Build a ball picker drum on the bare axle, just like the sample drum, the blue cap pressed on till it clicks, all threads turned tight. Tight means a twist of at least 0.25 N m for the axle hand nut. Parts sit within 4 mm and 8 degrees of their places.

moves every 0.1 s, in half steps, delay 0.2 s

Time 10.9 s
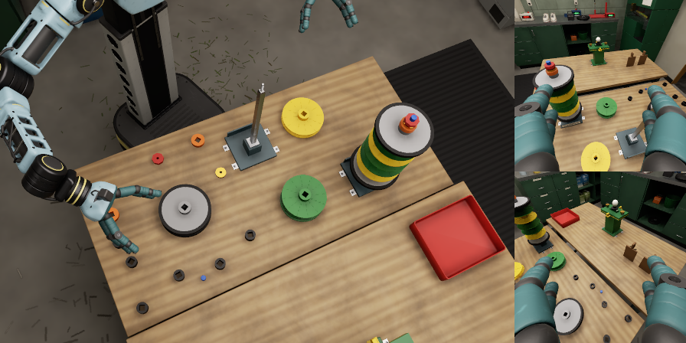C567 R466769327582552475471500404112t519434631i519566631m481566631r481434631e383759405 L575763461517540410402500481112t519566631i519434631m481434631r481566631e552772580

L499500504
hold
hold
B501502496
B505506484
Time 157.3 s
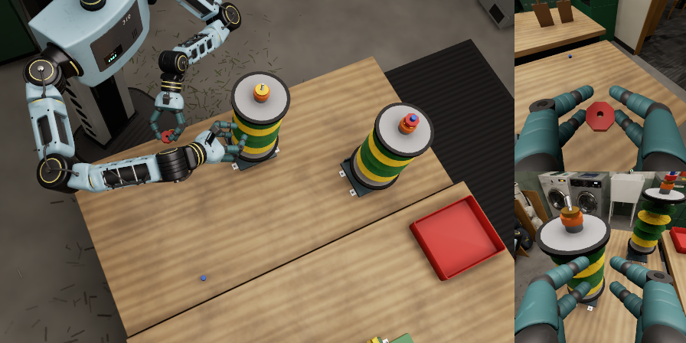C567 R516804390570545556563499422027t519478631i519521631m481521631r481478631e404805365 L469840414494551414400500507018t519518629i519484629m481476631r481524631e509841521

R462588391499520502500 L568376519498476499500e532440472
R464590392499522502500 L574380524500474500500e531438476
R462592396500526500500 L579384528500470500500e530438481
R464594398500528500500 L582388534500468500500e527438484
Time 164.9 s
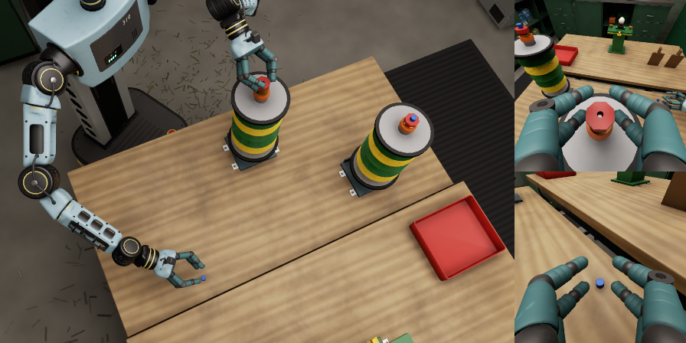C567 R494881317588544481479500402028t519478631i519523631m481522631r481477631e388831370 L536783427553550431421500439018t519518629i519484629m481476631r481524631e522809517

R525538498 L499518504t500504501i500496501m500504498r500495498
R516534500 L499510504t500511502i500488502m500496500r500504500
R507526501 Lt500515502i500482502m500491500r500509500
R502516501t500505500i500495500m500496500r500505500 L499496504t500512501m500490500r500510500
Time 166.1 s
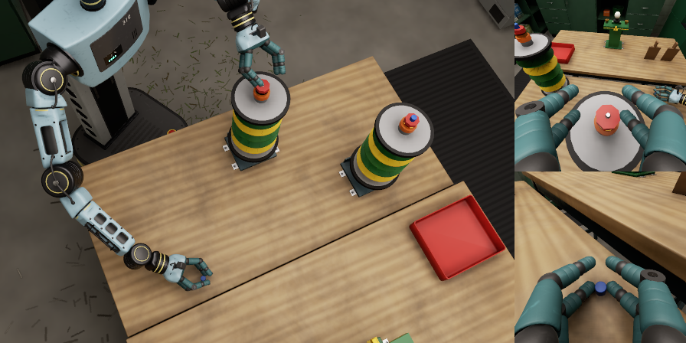C567 R499890316588544481479500402008t519488631i519513631m481515631r481486631e398836374 L539780431544557430415500447052t519534631i519466631m481465631r481535631e523806518

R497482503t500505500i500495500 L471476485519514511500
R497464503t500504500i500495500r500500499 L469482481516508509500
R500444506500498500500t500502499i500497499m500496499r500505499 L478488486510504503500
R505434515500496500500t500505497i500492496m500490497r500511497
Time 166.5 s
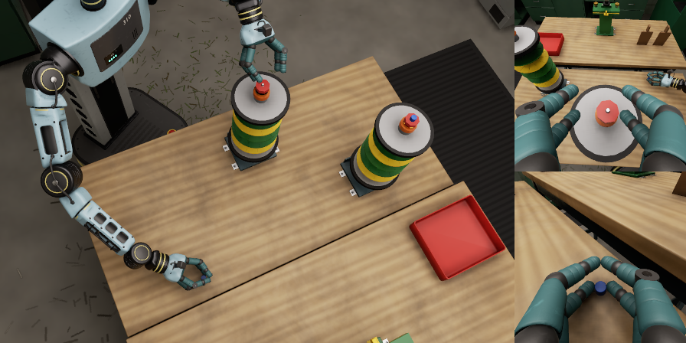C567 R499888316588544481479500402000t519494631i519508632m481516631r481485631e397835374 L536777430534567434411500454052t519534631i519466631m481465631r481535631e522800513

R511436533500488500500t500504498i500494497m500492498r500509498
R518448553500480500500t500503499i500495498m500494498r500507498 L499500502
R527458579500470500500r500506498e495480490
R534464595500464500500e502484494
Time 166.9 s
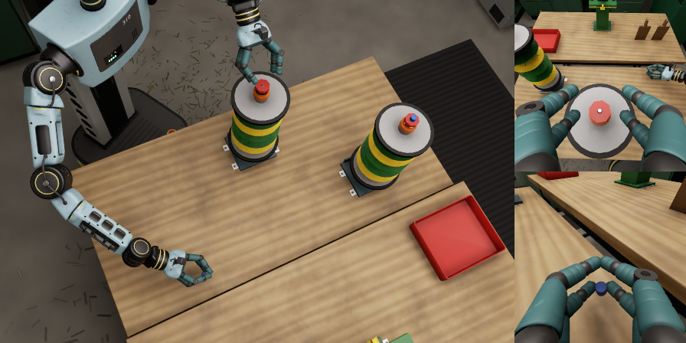C567 R500878319589544485483499401000t519494631i519507631m481515631r481487631e392830370 L534776429533568435411501455052t519534631i519466631m481465631r481535631e522799511

R536462608500460500500e505486494
R535462609500460500500t500502499i500496498e508490497
R529466599500464500500e510494498
R523470581501470498500e511496499 L499498504
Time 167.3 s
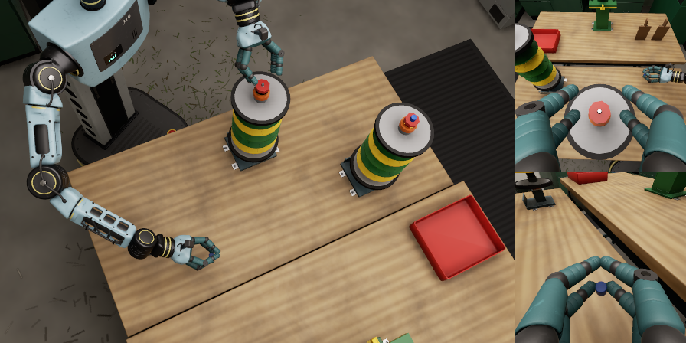C567 R506873335590544503503499400000t519494631i519507631m481515631r481487631e392827369 L534776428533568435411501455052t519534631i519466631m481465631r481535631e522799511

R512480553
hold
R501494511500496500500
hold
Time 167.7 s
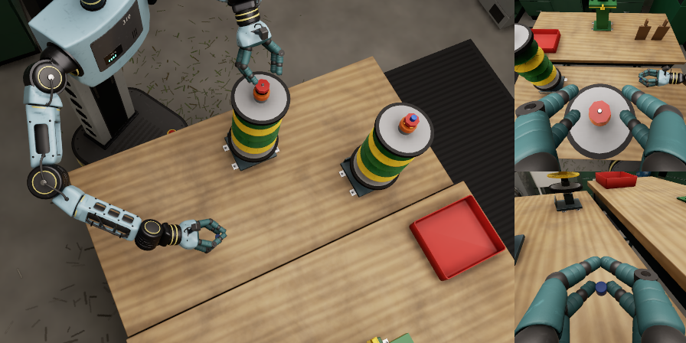C567 R509869345589544514516500401000t519494631i519507631m481515631r481487631e392827369 L534776429533568435411501455052t519534631i519466631m481465631r481535631e522799511

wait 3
Ri500497498
R499496504t500502499 L500500503
R499492504e504494501 Le500496506
R499486502e504490501
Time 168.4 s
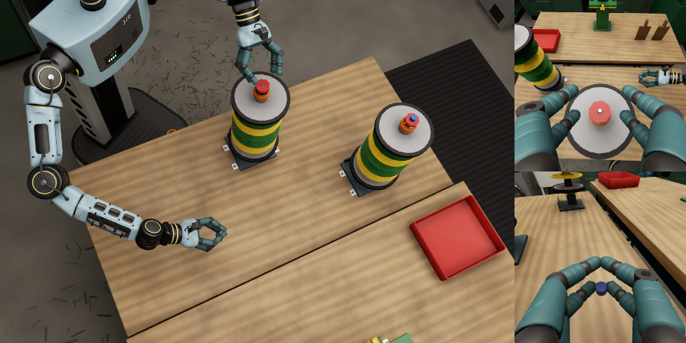C567 R509869346589544515517500401000t519494631i519507631m481515631r481487631e392827369 L534776429533568435411501455052t519534631i519466631m481465631r481535631e522799511

R499480502e504484501 Le502494510
R499476502e504480501 Le501496508
R499472502e504474501 Le501494508
R499468502e504470501 Le502492510
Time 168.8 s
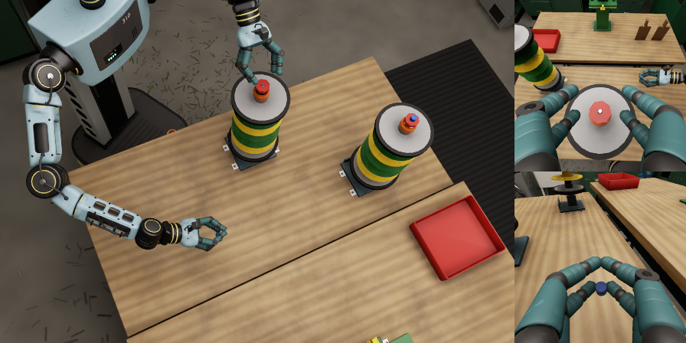C567 R509867346589544515517500401000t519494631i519508630m481515631r481487631e392824369 L535776429533568435411501455052t519534631i519466631m481465631r481535631e522798513

R500464503e504466501 Le501492511
R499460504e504462501 Le501490514
R499454504e504458501 Le500488516
R499452502e504454501 L497500503e498486517
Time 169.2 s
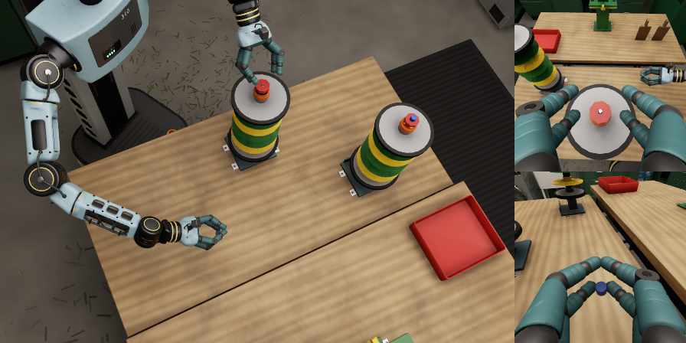C567 R509861346589544515517500401000t519494631i519508630m481515631r481487631e392819369 L535776429534568435411501455052t519534631i519466631m481465631r481535631e522796514

R499448502e504452501 Le498486517
R499446502e504450501 Le497484519
R500444503e504448501 Le497482519
R499442504e504446501 Le496482520
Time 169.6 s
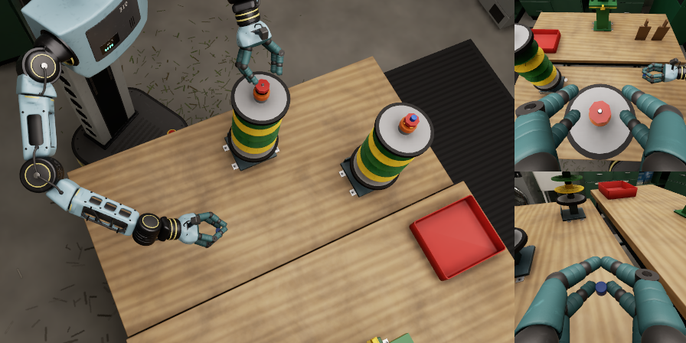C567 R509854346589544515517500401000t519494631i519508630m481515631r481487631e392811369 L534776429534568435411501455052t519534631i519466631m481465631r481535631e522794517

R499440504e504444501 Le495480522
R497438503e504442501 Le495478522
R499436502e504440501 Le493476523
R499436502e504440501 Le493476523
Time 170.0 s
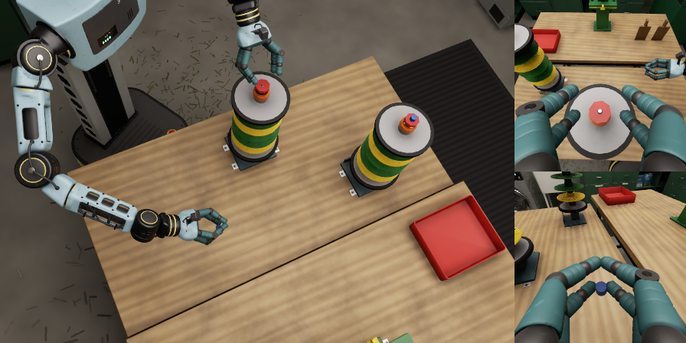C567 R509844346589544515517500401000t519494631i519508630m481515631r481487631e392802369 L534776429534568435411501455052t519534631i519466631m481465631r481535631e522791521

R499434502e504440501 Le492474522
R499436502e503440500 Le492474522
R499436502e503442500 Le490474521
R500438503e503442500 Le490474521
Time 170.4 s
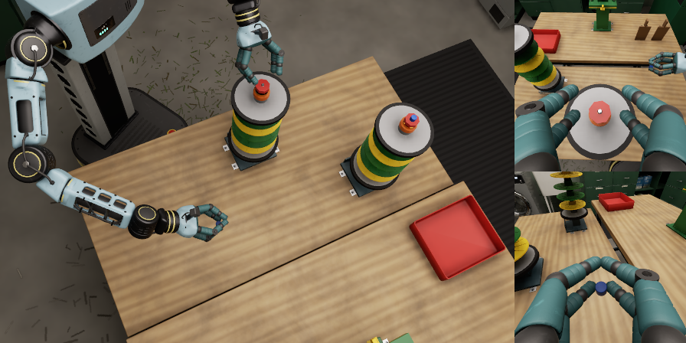C567 R509834346589544515517500401000t519494631i519508630m481515631r481487631e392792368 L535776429534568435411501455052t519534631i519466631m481465631r481535631e521786524

R499438504e503444500 Le490472521
R499440504e504444501 Le489472519
R497442503e504444501 Le489470519
R499444502e506446502 Le489468519
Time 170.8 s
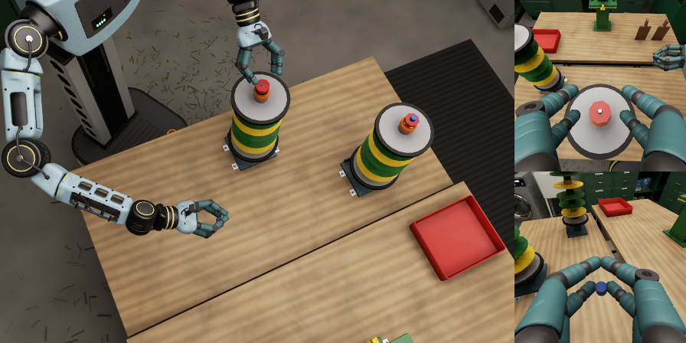C567 R509825346589544515517500401000t519494631i519508630m481515631r481487631e392783368 L535777429533568435411501455052t519534631i519466631m481465631r481535631e519782528

R499448502e506448502 Le489468519
R499450502e507450504 Le489468519
R499454504e507452504 Le488468516
R499458504e506456502 Le490472515
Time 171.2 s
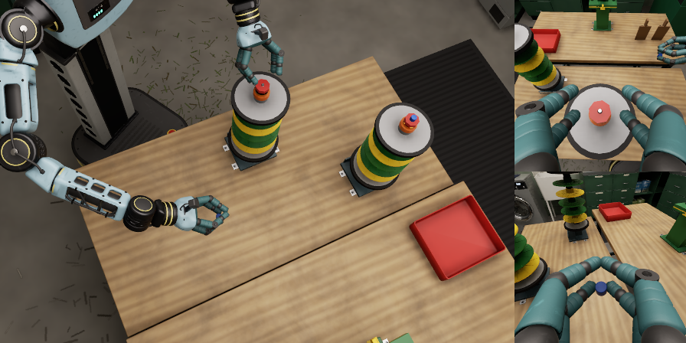C567 R509816346589544515517500401000t519494631i519508630m481515631r481487631e392774368 L535777429533568435411501455052t519534631i519466631m481465631r481535631e517777531

R499462504e506462502 Le491476511
R499466502e504468501 Le492480509
R499468502e504474501 Le495482506
R499474502e504478501 L499496502e496484505
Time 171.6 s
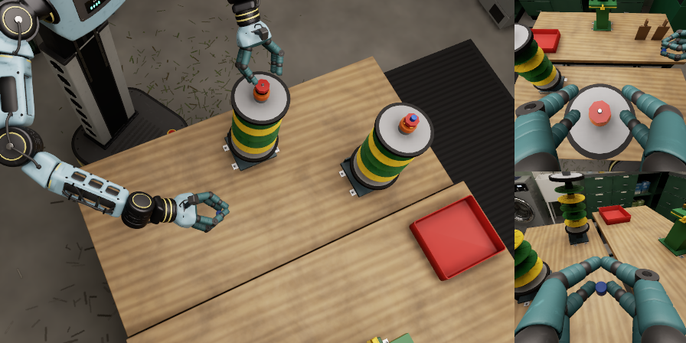C567 R509810346589544515517500401000t519494631i519508630m481515631r481487631e392767369 L534777429533568435411501455052t519534631i519466631m481465631r481535631e515773533

R499478502e504482501 Le497488503
R499484502e504486501
R499488502
hold
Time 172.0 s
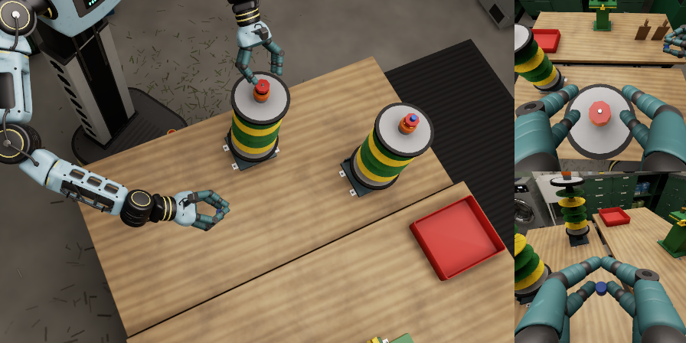C567 R509807346589544515517500401000t519494631i519508630m481515631r481487631e393764369 L534776429533568435411501455052t519534631i519466631m481465631r481535631e515770534

hold
hold
L500498503506500505500t500495500i500505500m500505500r500495500
L500500500515500510500
L501502498527500515500t500495500i500505500m500505500r500495500
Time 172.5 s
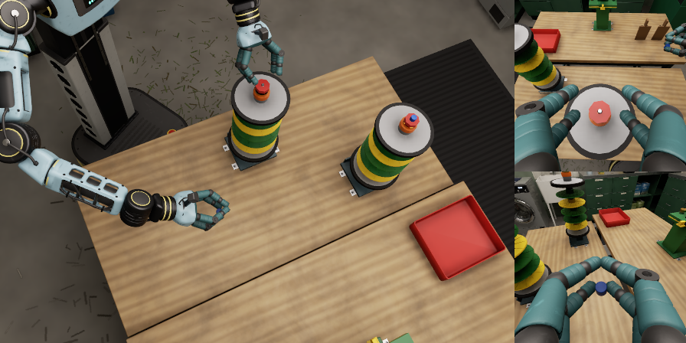C567 R509806346589544515517500401000t519494631i519508630m481515631r481487631e393763369 L534776429533568435411501455052t519534631i519466631m481465631r481535631e515770534

L501504498535500517500t500498500m500502500r500498500
L503504497540500521500t500495499i500508499m500507499r500493499
L501506498544500522500t500498500i500504500m500503500r500497500
L501506498546500524500t500500501i500501500m500501500r500499500
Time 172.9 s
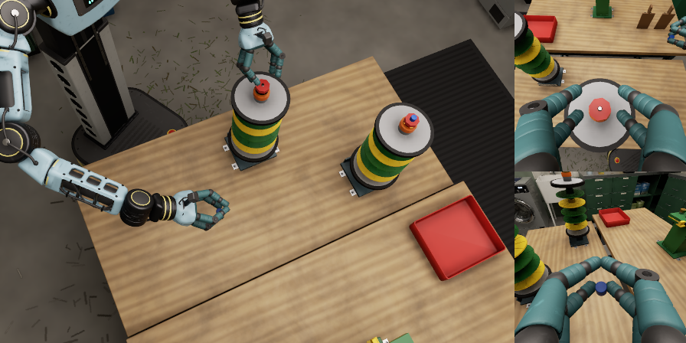C567 R509806346589544515517500401000t519494631i519508630m481515631r481487631e393763369 L535777428528579446411500455042t519529631i519471631m481470631r481530631e517766526

L501506498546500524500t500502500i500498500
L501506498544500522500t500501500
L500508500544500522500
L500510500541500522500i500499500e496446428
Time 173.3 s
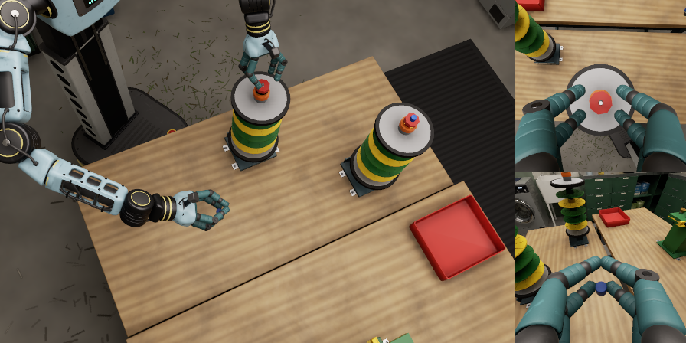C567 R509806346589544515517500401000t519494631i519508630m481515631r481487631e392763369 L535779428516593467411500455039t519528631i519473631m481473631r481528631e518760513

L500510500540500521500e495440435
Rt500501499 L500506500533500517500e494444445
L500504503525494514500
L499502504516464509500e498458475
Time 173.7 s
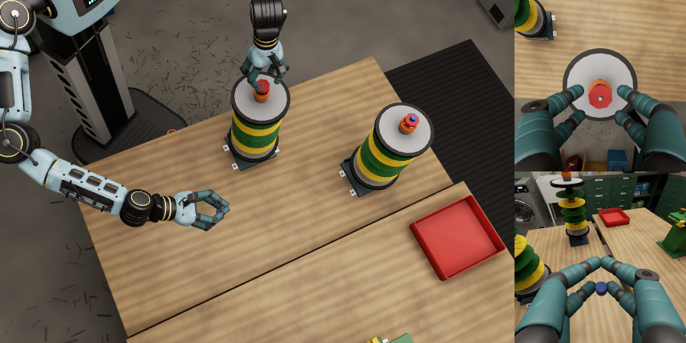C567 R509806345589544515517500401000t519494631i519508630m481515631r481487631e392763369 L535781428504599490411499455040t519528631i519472631m481472631r481528631e517751503

L499500504507428504500
L499498504502400501500e504478495
L499498504500388500500
R499498504 L499498504500386500500
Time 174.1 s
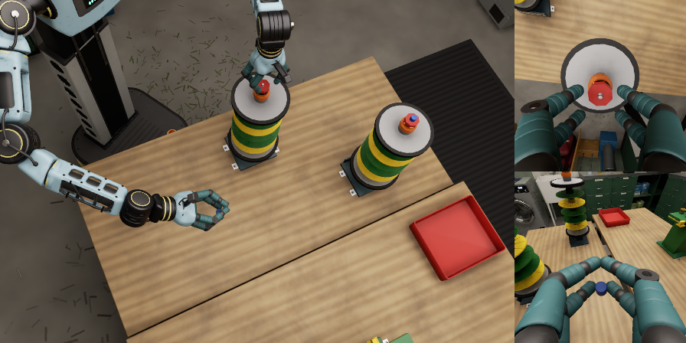C567 R509806345589544515517500401000t519494630i519507630m481515631r481487631e392763369 L535782428500600500423500436040t519528631i519472631m481472631r481528631e517747500

L499502504500390500500
Rt500502499 L497516503500420500500
L497532503
L499540504
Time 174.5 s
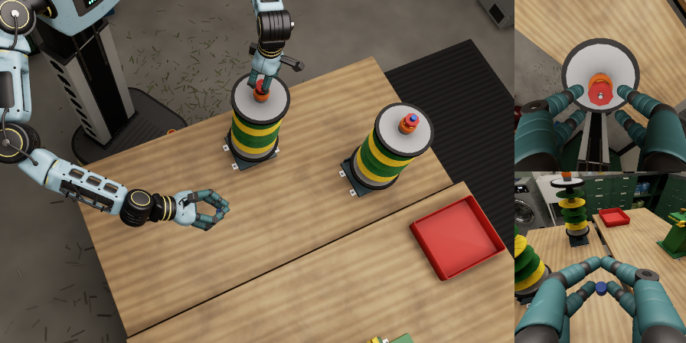C567 R509806346589544515517500401000t519494630i519507630m481515631r481487631e392763369 L535782428500600500474500403040t519528631i519472631m481472631r481528631e517748500

L499540504t500494500i500506500m500505500r500494500
L500530506t500488500i500512500m500511500r500488500
L499518504498500499500t500488500i500512500m500511500
Ri500496499 Lt500489500i500511500m500511500r500489500
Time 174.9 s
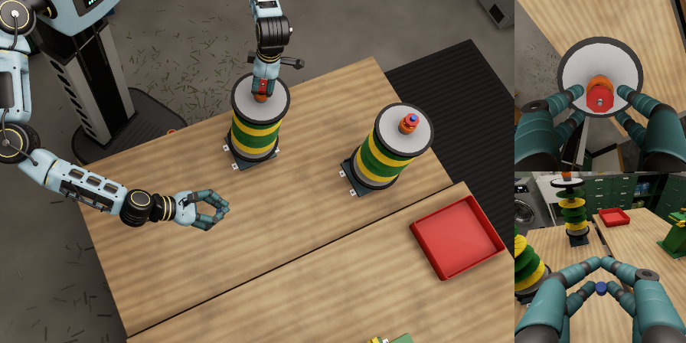C567 R509806346589544515517500401000t519494630i519507630m481515631r481487631e392763369 L535788428500600500486500401034t519525631i519475631m481474631r481525631e516751500

L497502503t500495500i500505500m500504500r500495500
Lt500499499i500502499m500502499r500498499
L500502503500502500500t500496498i500508497m500507497r500494497
L500502503500510500500t500492496i500513494m500512495r500489495
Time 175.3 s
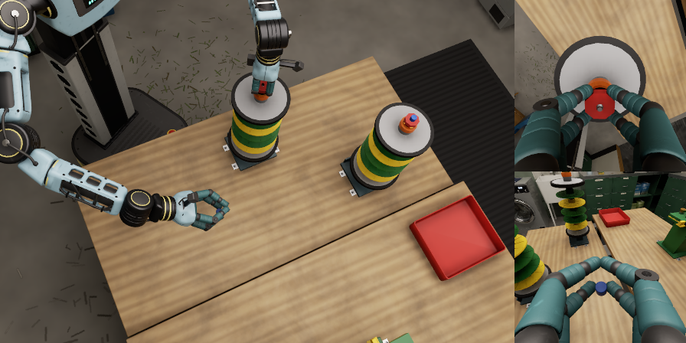C567 R509806346589544515517500401000t519494630i519507631m481515631r481487631e392763369 L535789428500600500486500401016t519515632i519483632m481482632r481517632e516752501

L500500503500526500500i500513495m500513495r500487495
L499500504500564500500
L499498504500600500500e504484501
L499498504500628500500
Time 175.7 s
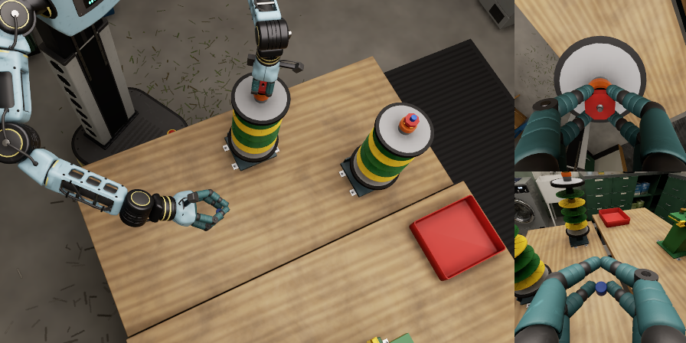C567 R509806346589544515517500401000t519494630i519507631m481515631r481487631e392763369 L535790428500600500479500402014t519514630i519485631m481484630r481516630e516752501

L499498504500640500500
L499498504500644500500
L499498504500646500500
L499498504499646502500
